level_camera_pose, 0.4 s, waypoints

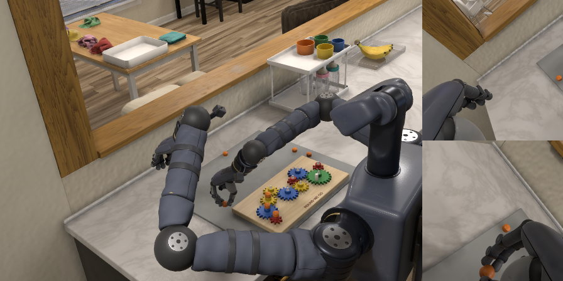R -57 1040 1324, 0 100 0, -94 0 33, 11, tips 15 32 124, 23 58 126, 6 59 125, -9 40 58, -21 40 53. L -160 790 1158, 0 100 0, 72 0 -69, 96, tips 15 12 123, 21 -106 124, 4 -106 125, -13 -107 122, -28 -104 102. Base. Camera 1109, -5 52 85, 100 10 0
R486760581500600500406500533011t500500500i500500500m500500500r500500500l500500500 L460697540500600500572500431096t500500500i500500500m500500500r500500500l500500500 B500500500

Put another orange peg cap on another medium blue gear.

R508753588500600500405500530000t501511497i499494498m501496498r499501499l500501499
